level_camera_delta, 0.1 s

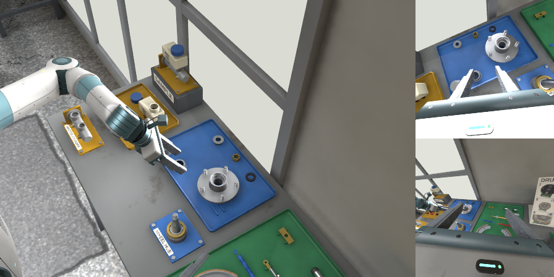R 46 778 289, 47 43 77, 71 35 -62, 128. L -78 1032 775, 53 84 14, 27 0 -96, 64. Camera 1130, 1 77 64, 100 -1 0

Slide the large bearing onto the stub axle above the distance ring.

R500500500500500500500 L499532535500492500500
